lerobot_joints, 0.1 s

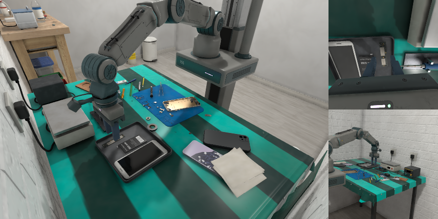R joints -15 69 6 45 -6 65 15, 730 213 41, 0 0 -100, 9 -100 0, 36. Torso joints 448. Camera 876 673 455, -51 -64 -57, -79 61 1
{"j1.pos": -15.4, "j2.pos": 69.5, "j3.pos": 6.1, "j4.pos": 45.5, "j5.pos": -6.3, "j6.pos": 65.3, "j7.pos": 14.7, "grip.pos": 32, "t1.pos": 447.9}

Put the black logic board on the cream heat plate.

{"j1.pos": -15.4, "j2.pos": 70.6, "j3.pos": 6.0, "j4.pos": 45.1, "j5.pos": -6.4, "j6.pos": 64.5, "j7.pos": 14.8, "grip.pos": 22, "t1.pos": 447.9}
